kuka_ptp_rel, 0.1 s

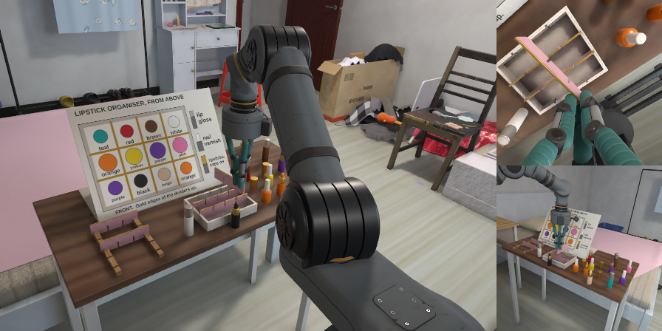R joints 6 17 52 66 -22 76 128, 638 -203 872, -3 0 -100, 13 -99 -1, 7. Torso joints 718. Base. Camera -8 297 1375, 68 -55 -48, -60 -80 6

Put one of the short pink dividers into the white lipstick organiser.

PTP_REL {A1 -0.10, A2 0.47, A3 1.32, A4 -0.52, A5 0.39, A6 -0.75, A7 2.08}
GRIP(0.0)
